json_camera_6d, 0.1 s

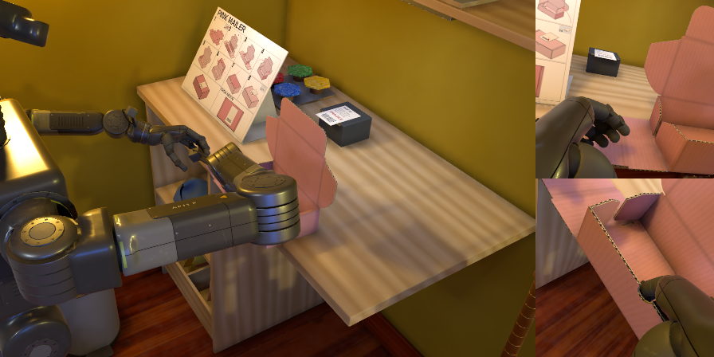R -71 103 1344, -17 87 46, 57 -29 77, 82, tips 15 -1 124, 21 95 125, 5 98 126, -13 95 122, -28 96 107. L -193 -52 1483, 63 78 -7, -72 54 -43, 60, tips 15 -9 125, 21 -84 126, 4 -84 126, -13 -85 122, -27 -87 109. Base. Camera 1797, 4 -81 -58
{"right": {"position": [-0.071, 0.103, 1.344], "rotation": [-0.806, -0.393, 0.442, 0.565, -0.292, 0.771], "gripper": 0.082, "thumb": [0.015, -0.001, 0.124], "index": [0.021, 0.095, 0.125], "middle": [0.005, 0.098, 0.126], "ring": [-0.013, 0.095, 0.122], "little": [-0.028, 0.096, 0.107]}, "left": {"position": [-0.193, -0.052, 1.483], "rotation": [0.296, -0.322, -0.899, -0.722, 0.541, -0.432], "gripper": 0.060, "thumb": [0.015, -0.009, 0.125], "index": [0.021, -0.084, 0.126], "middle": [0.004, -0.084, 0.126], "ring": [-0.013, -0.085, 0.122], "little": [-0.027, -0.087, 0.109]}, "base": [0.000, 0.000, 0.000]}

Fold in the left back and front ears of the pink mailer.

{"right": {"position": [-0.060, 0.106, 1.342], "rotation": [-0.807, -0.393, 0.441, 0.563, -0.286, 0.775], "gripper": 0.079, "thumb": [0.015, 0.000, 0.124], "index": [0.021, 0.094, 0.126], "middle": [0.005, 0.093, 0.126], "ring": [-0.013, 0.096, 0.122], "little": [-0.028, 0.096, 0.106]}, "left": {"position": [-0.201, -0.052, 1.505], "rotation": [0.250, -0.488, -0.836, -0.674, 0.533, -0.512], "gripper": 0.060, "thumb": [0.015, -0.009, 0.125], "index": [0.021, -0.084, 0.126], "middle": [0.004, -0.085, 0.126], "ring": [-0.012, -0.085, 0.122], "little": [-0.027, -0.087, 0.109]}, "base": [0.000, 0.000, 0.000]}
